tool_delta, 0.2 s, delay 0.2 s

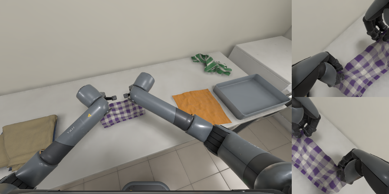R -58 586 446, 4 99 -10, -43 11 90, 0, tips 17 43 121, 25 58 125, 6 60 124, -13 54 121. L -227 585 388, 1 99 -12, 27 -11 -96, 0, tips 17 -42 122, 24 -58 124, 6 -58 124, -13 -52 121. Base. Head 0 52. Camera 1503, 0 78 62, 100 0 0

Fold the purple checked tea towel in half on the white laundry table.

R495534505504500500500t503521490i499483493m500494497r500501500 L498467505496500500500t503477489i499516494m500508496r500500500 B500500500 E499500
